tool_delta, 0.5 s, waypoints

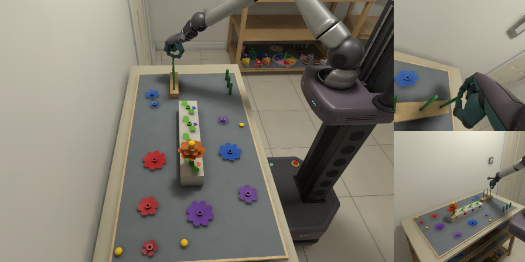R -100 680 1150, -7 100 4, -89 -8 45, 0, tips 18 35 106, 19 53 108, 7 44 66, -10 41 59, -21 41 54. Base. Camera 819, 1 72 70, 100 -2 0

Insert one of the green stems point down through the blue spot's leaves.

R501506431500500500501t500504498i501496498m500500499r500501499l500501499 B500500500
